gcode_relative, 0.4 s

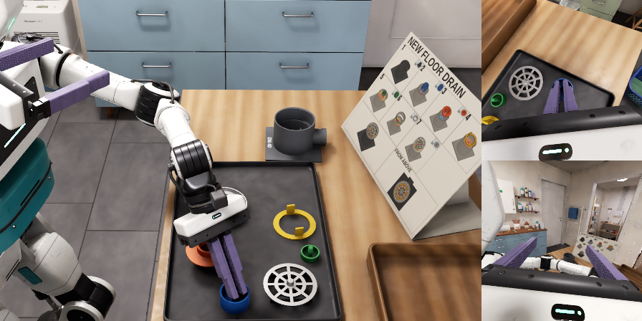R 317 -38 443, 44 90 -7, 89 -44 -7, 128. L 610 -120 49, 40 -35 -85, -66 -75 0, 9. Camera 770 -817 939, -17 76 -63, 98 22 1

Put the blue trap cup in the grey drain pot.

T2 G91 G1 X0.8 Y2.2 Z51.1 A0.0 B0.0 C0.0 S0.4
